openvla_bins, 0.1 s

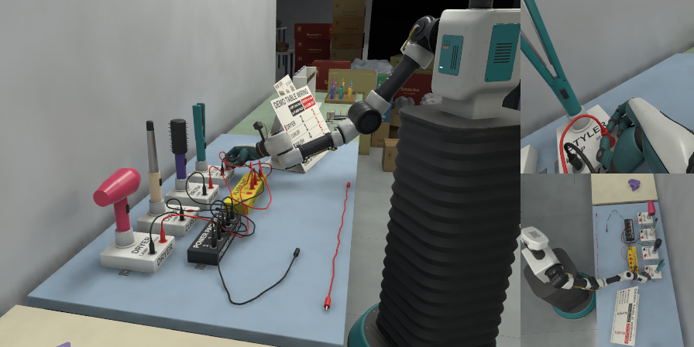R -126 -26 1621, -73 68 -11, -47 -36 81, 2, tips 19 34 107, 19 57 108, 6 45 63, -10 43 56, -22 42 51. Base. Camera 1379, 0 -94 -34

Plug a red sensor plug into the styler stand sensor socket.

128 129 129 130 128 128 0 128 128 128 128 128 128 128 128 128 128 128 128 128 128 128 128 128 128
